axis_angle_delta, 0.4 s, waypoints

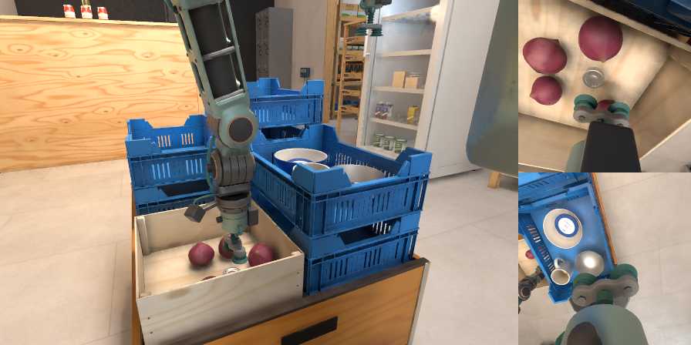R 624 -215 895, 0 0 -100, 0 -100 0, 40. L 487 197 462, 0 1 -100, -100 -9 0, 40. Camera 4 342 816, 87 -36 -33, -39 -92 -1

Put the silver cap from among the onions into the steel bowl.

right position: 0.0 0.0 0.0
left position: 0.0 -0.2 -6.7
